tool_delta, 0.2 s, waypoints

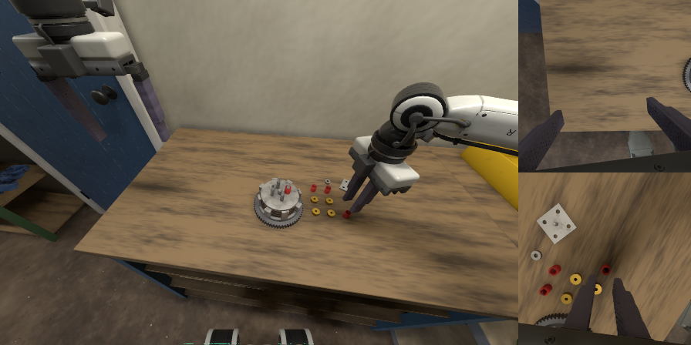R 245 381 261, 0 100 0, 17 0 -99, 26. L -270 204 312, 0 100 0, 100 0 0, 128. Base. Head 0 46. Camera 456, 0 72 70, 100 0 0

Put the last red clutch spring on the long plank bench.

R476489458500500500500 L500500501 B500500500 E500499
